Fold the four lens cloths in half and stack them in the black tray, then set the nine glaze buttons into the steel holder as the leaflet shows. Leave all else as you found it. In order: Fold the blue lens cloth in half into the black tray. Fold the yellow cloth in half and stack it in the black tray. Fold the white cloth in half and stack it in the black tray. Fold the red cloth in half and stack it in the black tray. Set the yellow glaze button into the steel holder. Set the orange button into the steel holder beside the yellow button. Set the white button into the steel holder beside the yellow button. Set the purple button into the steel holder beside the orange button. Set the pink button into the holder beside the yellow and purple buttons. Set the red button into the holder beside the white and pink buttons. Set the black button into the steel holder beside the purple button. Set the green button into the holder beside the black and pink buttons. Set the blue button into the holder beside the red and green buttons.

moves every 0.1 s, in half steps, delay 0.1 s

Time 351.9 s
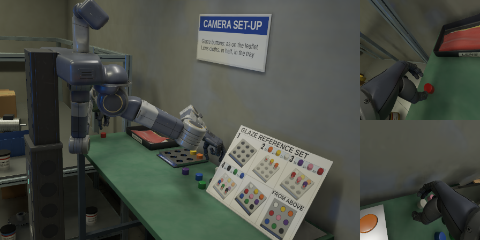C515 R550642618507600505597495477044t515518624i524576625m506576625r490540566l479539560e515592541 L400639716507600504477506403043t515482625i524424626m506424626r490460566l478461560e391637629

R521524460
R515532473
R505532485
R501524494
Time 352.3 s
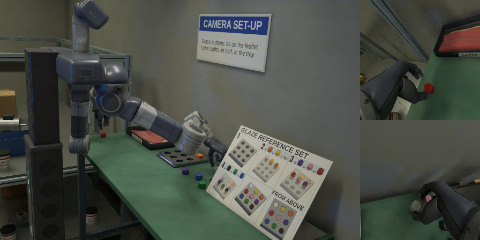C515 R554647610507600505597495477044t515518624i524576625m506576625r490540566l479539560e514594536 L400639716507600504477506403043t515482625i524424626m506424626r490460566l478461560e391637629

R500512498
hold
hold
hold
R498500498
